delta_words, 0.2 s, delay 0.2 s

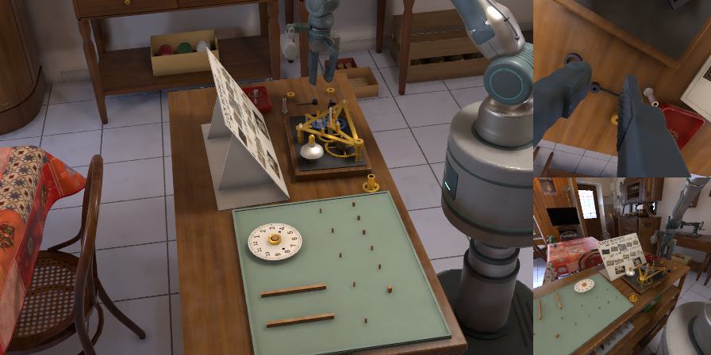R 94 1116 1916, -9 99 -4, -95 -10 -29, 31. Base. Camera 1242, -3 61 79, 100 5 0

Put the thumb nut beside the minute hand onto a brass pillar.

R left 64 down 14 away 74 ccw 22 B500500500
